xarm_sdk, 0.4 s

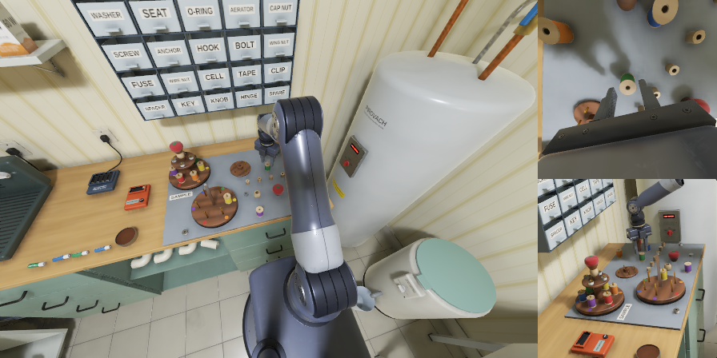R 626 22 63, 0 -1 -100, -71 -71 0, 42. Base. Camera 23 145 700, 61 -13 -78, -20 -98 1
arm.set_servo_cartesian([625.7, 22.5, 63.2, 179.8, -0.4, -44.9])
arm.set_gripper_position(322)
base.move(0.0, 0.0, 0.0)

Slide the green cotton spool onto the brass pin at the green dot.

arm.set_servo_cartesian([625.9, 22.0, 44.7, 179.9, -0.5, -44.9])
